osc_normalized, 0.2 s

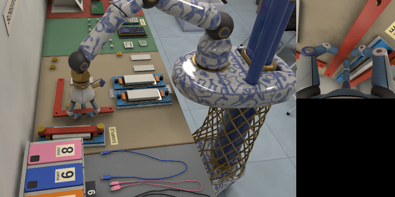R 610 131 26, 0 0 -100, -1 100 0, 29, tips 0 -27 132, 16 12 130, -16 12 130. Base. Camera 584 1027 892, -19 -73 -66, -98 19 7

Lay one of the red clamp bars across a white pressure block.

[-0.226, -0.068, 0.097, 0.000, 0.000, 0.000, 0.79, 0.000, 0.000, 0.000, 0.000, 0.000, 0.000, 0.000, 0.000, 0.000, 0.000, 0.000, 0.000]
